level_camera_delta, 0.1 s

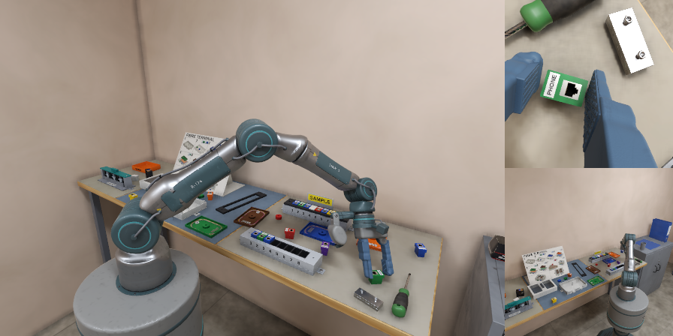R 347 561 678, 4 86 -51, -100 0 -7, 44. Base. Camera 597, 0 32 95, 100 0 0

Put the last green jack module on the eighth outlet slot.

R502501500500500500500
